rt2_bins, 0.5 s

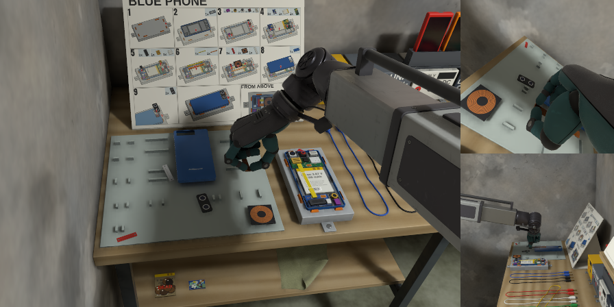R 438 -465 54, 1 9 -100, 91 41 5, 0, tips 17 37 104, 19 57 104, 7 33 76, -8 29 69, -17 31 61. Base. Camera 356 107 588, 15 -74 -65, -97 -25 6

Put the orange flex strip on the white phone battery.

0 38 126 127 128 128 126 254 128 128 128 128 128 128 128 128 128 128 128 128 128 128 128 128 128 128
